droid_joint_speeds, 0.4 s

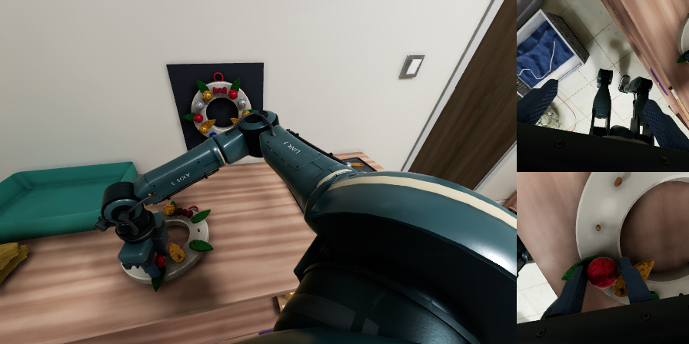R joints 92 30 -106 101 -92 75 26, 442 -101 50, 0 0 -100, 71 -70 0, 43. L joints 140 49 -108 110 -53 99 -121, 362 206 346, 0 0 -100, 0 -100 0, 110. Torso joints 340. Base. Head -50 35. Camera 86 -68 505, 53 -63 -57, -77 -64 0

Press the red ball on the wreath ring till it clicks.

[0.09, 0.02, 0.07, 0.04, 0.09, 0.10, 0.00, 0.61, 0.00, 0.00, 0.00, 0.00, 0.00, 0.00, 0.00, 0.00, 0.000, 0.000, 0.000, 0.000, 0.00, 0.00]
